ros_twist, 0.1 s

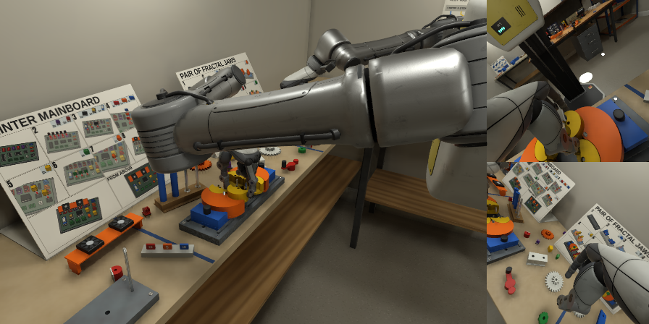R 557 -366 151, -1 0 -100, 95 32 -1, 23, tips 14 21 134, 17 74 135, 7 47 79, -11 44 70. L 520 18 77, 0 5 -100, 100 -1 0, 35, tips 13 -14 134, 17 -82 136, 7 -49 68, -11 -47 60. Base. Camera 115 663 533, 46 -76 -45, -86 -52 0

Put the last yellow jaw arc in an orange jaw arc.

right_twist: {linear: {x: 0.027, y: -0.246, z: -0.047}, angular: {x: 0.02, y: 0.01, z: -0.12}}
right_gripper: {position: 0.023}
right_thumb: {thumb_x: 0.000, thumb_y: 0.000, thumb_z: 0.000}
right_index: {index_x: 0.000, index_y: 0.000, index_z: 0.000}
right_middle: {middle_x: 0.000, middle_y: 0.000, middle_z: 0.000}
right_ring: {ring_x: 0.000, ring_y: 0.000, ring_z: 0.000}
left_twist: {linear: {x: 0.000, y: 0.000, z: 0.000}, angular: {x: 0.00, y: 0.00, z: 0.00}}
left_gripper: {position: 0.037}
left_thumb: {thumb_x: -0.001, thumb_y: 0.014, thumb_z: 0.000}
left_index: {index_x: 0.005, index_y: -0.009, index_z: 0.000}
left_middle: {middle_x: 0.000, middle_y: 0.000, middle_z: 0.000}
left_ring: {ring_x: 0.000, ring_y: 0.000, ring_z: 0.000}
cmd_vel: {linear: {x: 0.000, y: 0.000}, angular: {z: 0.00}}
